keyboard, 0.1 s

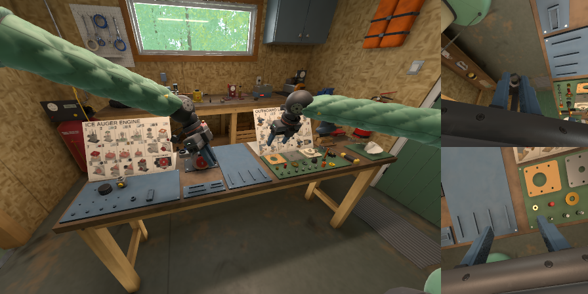R 262 324 603, -9 94 34, 97 0 25, 70. L -31 316 441, 46 87 -17, 34 0 94, 16. Base. Camera 517, 0 50 86, 100 0 0

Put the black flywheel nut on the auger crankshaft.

L> d6 r1 w5 q5 l2 x8
